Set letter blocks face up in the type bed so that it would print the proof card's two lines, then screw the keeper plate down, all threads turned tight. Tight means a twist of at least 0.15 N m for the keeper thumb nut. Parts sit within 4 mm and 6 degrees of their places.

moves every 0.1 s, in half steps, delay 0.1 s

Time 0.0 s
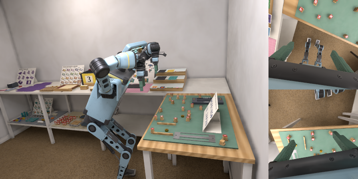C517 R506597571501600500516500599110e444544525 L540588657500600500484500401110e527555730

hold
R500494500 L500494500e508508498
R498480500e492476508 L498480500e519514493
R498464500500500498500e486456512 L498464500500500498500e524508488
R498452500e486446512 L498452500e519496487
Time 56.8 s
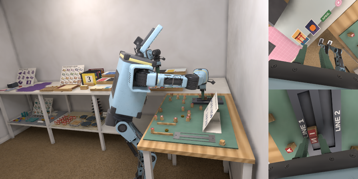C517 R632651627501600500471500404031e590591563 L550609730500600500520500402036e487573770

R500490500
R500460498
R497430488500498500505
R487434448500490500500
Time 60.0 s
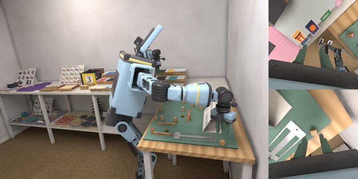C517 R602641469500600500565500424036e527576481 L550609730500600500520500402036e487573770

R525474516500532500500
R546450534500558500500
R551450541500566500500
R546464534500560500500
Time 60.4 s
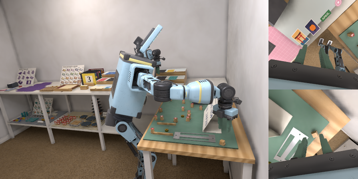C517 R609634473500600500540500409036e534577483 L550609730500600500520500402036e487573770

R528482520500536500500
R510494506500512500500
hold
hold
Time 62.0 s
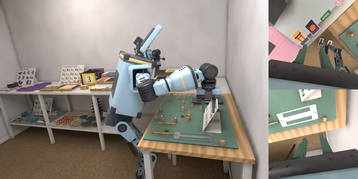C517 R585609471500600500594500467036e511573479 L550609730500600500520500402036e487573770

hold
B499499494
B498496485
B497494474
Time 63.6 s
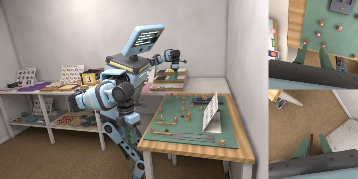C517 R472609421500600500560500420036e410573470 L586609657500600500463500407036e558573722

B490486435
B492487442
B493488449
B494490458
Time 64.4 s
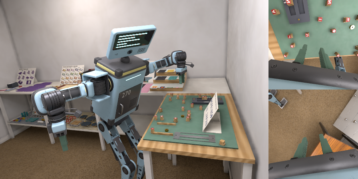C517 R412609423500600500535500406036e370573485 L586609618500600500438500421036e576573691

hold
hold
hold
hold
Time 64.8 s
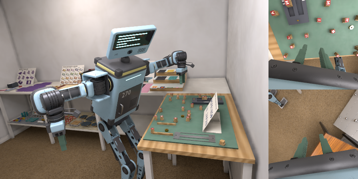C517 R412609423500600500535500406036e370573485 L587609618500600500438500421036e576573692

hold
hold
L479508472500506500500
L457518443500512500500
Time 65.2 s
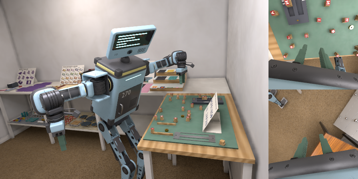C517 R412609423500600500535500406036e370573485 L585610616500600500437500422036e577573690

L440526418500518500500
L430528404500520500500
L426530401500522500500e555502383
L425532399500522500500e549502374
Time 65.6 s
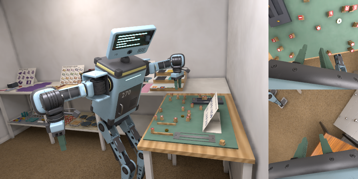C517 R412609423500600500535500406036e370573485 L571616596500600501426501433036e589574669

L427530399498522500500e537506367
L425530399499522502500e523510360
L425530399500522500500e514512360
L425532399498522500500e497514358
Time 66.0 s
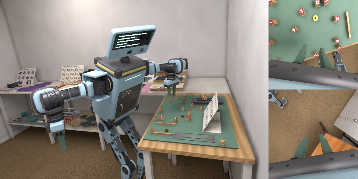C517 R412609423500600500535500406036e370572485 L554623574500600501416501446036e595575638

L427532399498522500500
L427530399498522500500
L425530399500522500500
L427530399498522500500
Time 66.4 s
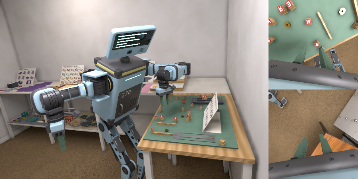C517 R412609423500600500535500406036e370572485 L537630552500600501408501461036e589580608

L427530399498522500500
L427532399498522500500
L429532398498522500500
L432532404498520500500
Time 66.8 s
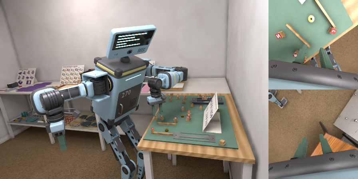C517 R412609423500600500535500406036e370572485 L521636530500600501403500477036e574583585

L445526421498516500500
L461520442498512500500
L482510468498508500500
hold
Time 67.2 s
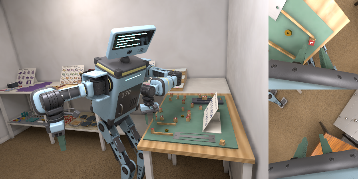C517 R412609423500600500535500406036e370572485 L511641517500600501401500486036e563585574

L504500499
hold
hold
hold
L509526502500498500497
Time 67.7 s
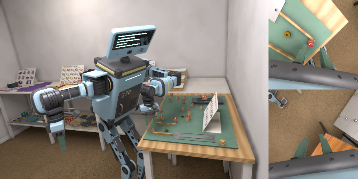C517 R412609423500600500535500406036e370572485 L512641517500600500401500487036e563585574

L514550505
L512556505500498500500
L507548502
L500530500
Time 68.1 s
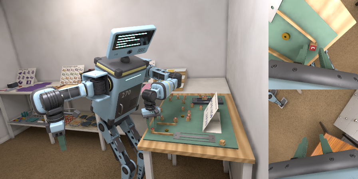C517 R412609423500600500535500406036e370573485 L514651518500600500401500485033e564591576

hold
hold
L500500500500500500467
hold
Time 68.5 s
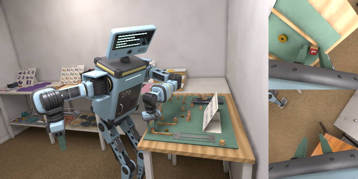C517 R412609423500600500535500406036e370572485 L514653518500600500401500485033e564592576

hold
hold
hold
hold
L500464500
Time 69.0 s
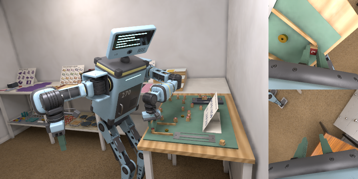C517 R412609423500600500535500406036e370572485 L514653518500600500401500485019e564592576

L505428505500496500500
L529422524500472500500
L557436546500444500500
L584460563499420502500
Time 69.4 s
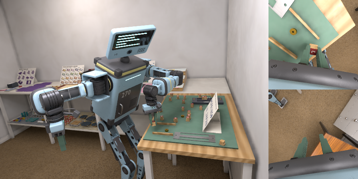C517 R412609423500600500535500406036e370572485 L520638523500600499407500464019e571584581

L597486573499406502500
L602500579499400502500
L602502579499400502500
L602502579499400504500
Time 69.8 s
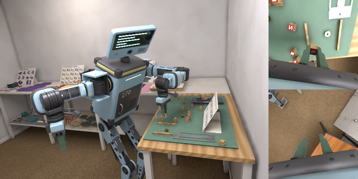C517 R412609423500600500535500406036e370573485 L542636539500600496455497411019e587585604

L602500579500398506500e543500623
L601500580500400506500e531496622
L602500579499400504500
L602500577500400506500
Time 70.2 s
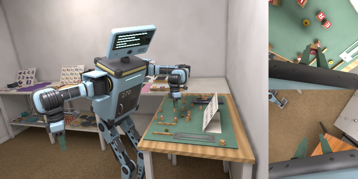C517 R412609423500600500535500406036e370572485 L565636557499600494530495405019e594585631

L602500577498400507500
L600500578498400507500
L602500577500400508500
L602500579501400510500
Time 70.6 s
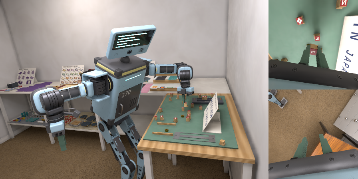C517 R412609423500600500535500406036e370572485 L587636574498600492588498452019e593585655

L602500579498400509500e479486582
L602500579498400509500e480484567
L602500579499400511500
L602500577499402511500
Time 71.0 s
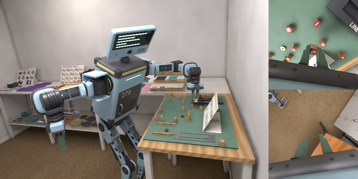C517 R412609423500600500535500406036e370573485 L609636592498599489596505526019e588583671

L604500577501400512500
L602504577501402512500
L595512575501408512500
L577514559500426508500
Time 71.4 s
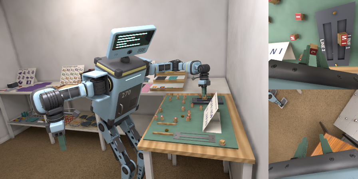C517 R412609423500600500535500406036e370573485 L632637609497599487552513584019e586583676

L553514540500448506500
L528510522500472502500
L512506507500488500500
hold
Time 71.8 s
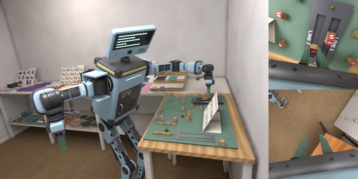C517 R412609423500600500535500406036e370573485 L639640615498599486528514595019e586583676

hold
hold
hold
L494508500
L489518499
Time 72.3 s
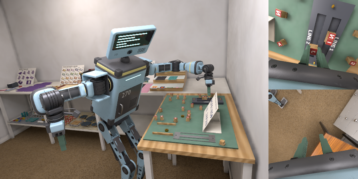C517 R412609423500600500535500406036e370573485 L639640614498599486528514595019e585583676

L492528500
L498532500
L500530500
L500524500
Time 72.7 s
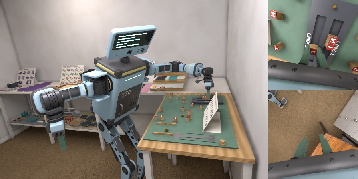C517 R412609423500600500535500406036e370573485 L638647614497599486528514595019e585585677

L501514504e503496497
L501506506502500500500
L501504504512500497500
L500508500519500495500
